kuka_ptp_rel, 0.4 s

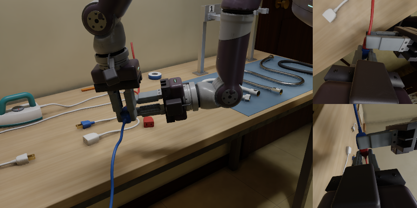R joints -45 80 35 61 35 -78 -95, 514 92 907, 97 19 -16, 14 9 99, 23. L joints -5 68 15 62 7 44 -88, 520 132 905, -15 -8 -99, -99 -5 16, 20. Torso joints 861. Camera 350 728 1224, 15 -89 -43, -99 -17 -1

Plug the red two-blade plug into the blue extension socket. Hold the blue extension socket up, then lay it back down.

R: PTP_REL {A1 -0.54, A2 0.28, A3 -0.40, A4 -0.39, A5 0.61, A6 0.40, A7 -0.33}
R: GRIP(0.0)
L: PTP_REL {A1 -0.26, A2 0.10, A3 -0.13, A4 -0.19, A5 0.02, A6 0.19, A7 0.26}
L: GRIP(0.0)
